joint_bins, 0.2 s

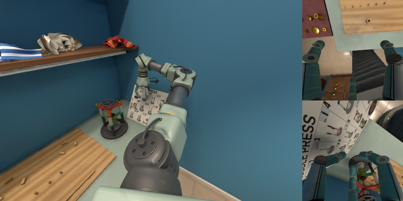R joints 69 114 -65 80 -124 120 43, 151 -733 261, 0 0 -100, 42 91 0, 39, tips 0 -28 147, 24 14 146, -24 14 147. L joints 111 9 -89 90 -108 116 -46, 451 -28 325, 0 0 -100, 0 -100 0, 142, tips 0 82 147, 71 -41 147, -71 -41 147. Torso joints 379. Base. Head -84 32. Camera 33 -92 635, 9 -84 -53, -99 -10 0

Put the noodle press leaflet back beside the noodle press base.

96 127 155 82 124 141 82 72 128 128 128 128 128 128 128 128 128 128 128 128 128 128 128 128 255 128 128 128 128 128 128 128 128 128 128 128 128 128 128 128
